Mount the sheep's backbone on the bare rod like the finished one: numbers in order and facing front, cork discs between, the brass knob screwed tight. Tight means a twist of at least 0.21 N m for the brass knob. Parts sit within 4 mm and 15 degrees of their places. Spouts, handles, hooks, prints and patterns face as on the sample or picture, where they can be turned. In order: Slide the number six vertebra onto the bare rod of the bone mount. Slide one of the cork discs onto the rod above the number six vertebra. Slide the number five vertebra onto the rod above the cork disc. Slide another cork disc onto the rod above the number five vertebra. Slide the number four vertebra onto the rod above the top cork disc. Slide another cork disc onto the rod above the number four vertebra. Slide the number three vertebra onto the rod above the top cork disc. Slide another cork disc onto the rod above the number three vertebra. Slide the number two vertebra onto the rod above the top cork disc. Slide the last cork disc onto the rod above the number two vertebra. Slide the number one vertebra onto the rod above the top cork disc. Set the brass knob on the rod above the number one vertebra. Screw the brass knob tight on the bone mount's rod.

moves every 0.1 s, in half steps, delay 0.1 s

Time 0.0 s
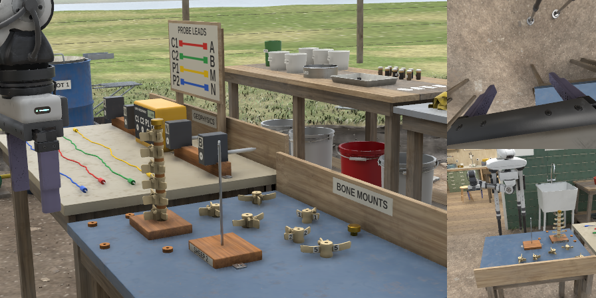C512 R441564466500600500447500585110e368546429

hold
R500494500
R500480500e500482500
R500464500e500464500
R500454500e500454500
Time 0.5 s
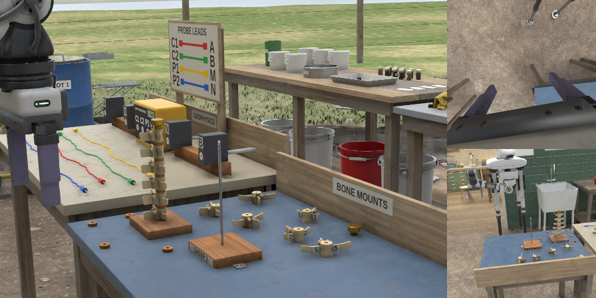C512 R441561466500600500447500585110e368544429

R500452500e500454500
R500458500e500458500
R500470500e497466499
hold
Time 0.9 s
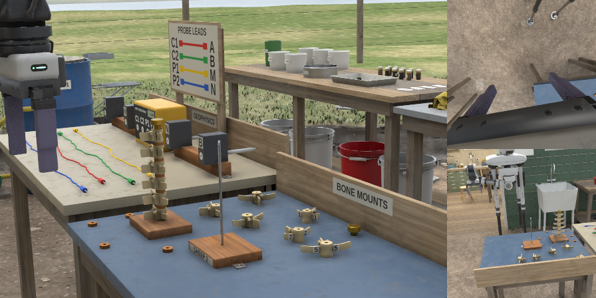C512 R441551466500600500447500585110e368534429

hold
hold
hold
hold
B501500500
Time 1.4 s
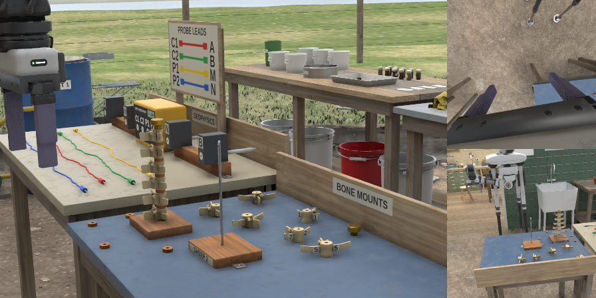C512 R441550466500600500447500585110e368532429

B506502500
B515506500
B526511500
B536515500
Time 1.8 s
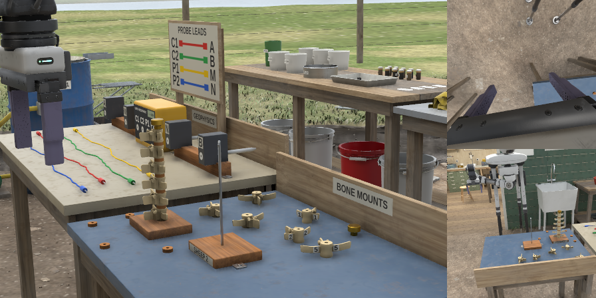C512 R443550469501600501447500585110e370532432

B545518501
B551520501
B556522501
B560523500
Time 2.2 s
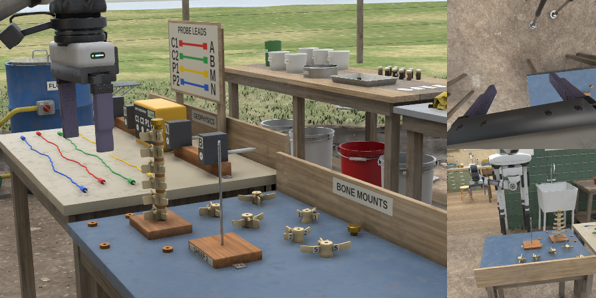C512 R456550487501600501447500585110e382532448

B562524500
B562525500
B560524501
B557522501
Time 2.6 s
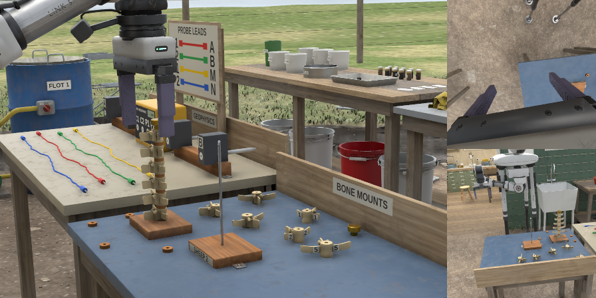C512 R474550510500600500447500585110e399532470

B551520501
B544518500
B536514500
B527511500
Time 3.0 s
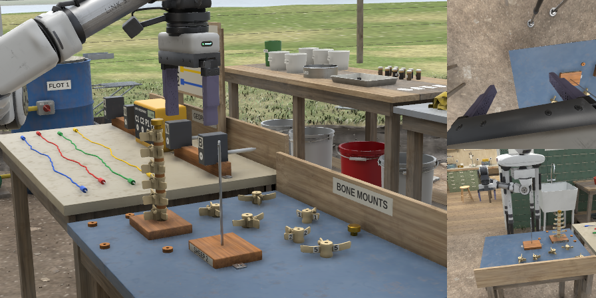C512 R487550529500600500447500585110e413532490

B517507500
hold
hold
hold
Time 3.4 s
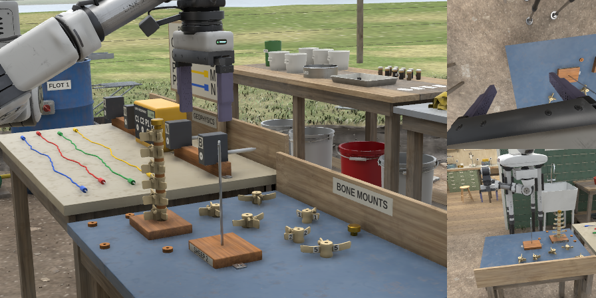C512 R491550534500600500447500585110e419532497

hold
hold
hold
hold
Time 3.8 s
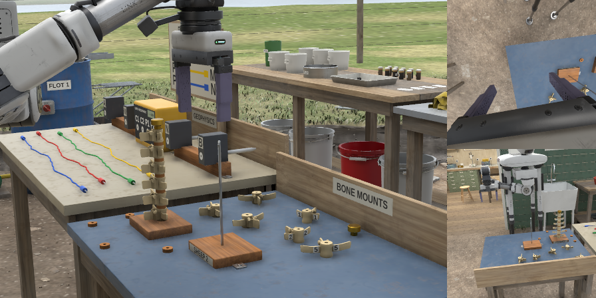C512 R491550534500600500447500585110e418532497

R502506512498504501460e497480504
R505516531497510504460e498458508
R511530555497518506460e512450514
R515540576496526509500e537462519
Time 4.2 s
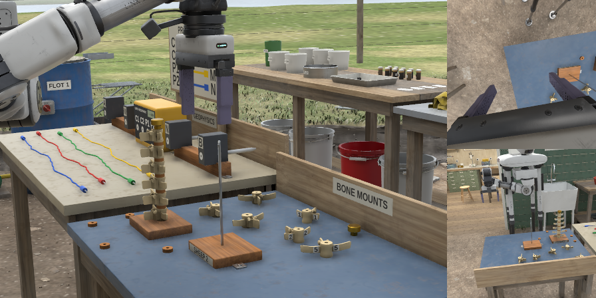C512 R492553538499600499451500587110e418528498

R518548588496530509500e558478523
R517550595497532511460e570486529
R518550597497532511460e577490534
R518550597497532511460e579494537
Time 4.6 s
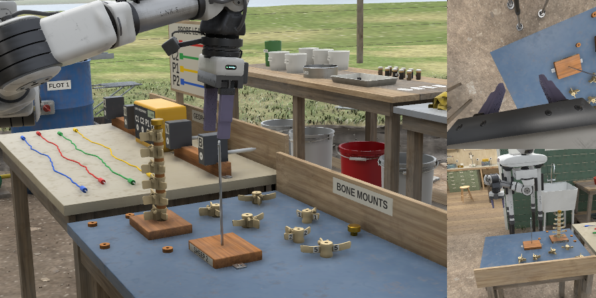C512 R496563557490599497472500596064e430522503

R518550597499532512467e575500539
R520552596499534512500
R520552596499534512500
R518550597501532511500
